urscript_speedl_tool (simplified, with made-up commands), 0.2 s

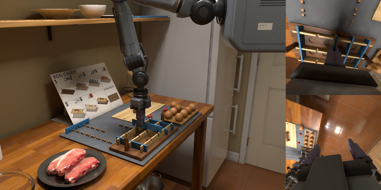R 533 116 1410, 0 100 0, 100 0 -6, 94. L -13 468 1066, 0 100 0, 54 0 84, 5. Base. Camera 559, 0 30 95, 100 1 0

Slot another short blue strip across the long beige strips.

right: speedl(in_tool([0.000, 0.000, 0.000, 0.00, 0.00, 0.00]), a=5)
right: rq_move(0)
left: speedl(in_tool([0.001, 0.000, 0.060, 0.00, 0.00, 0.00]), a=5)
left: rq_move(255)
set_base([0.000, 0.000, 0.00])
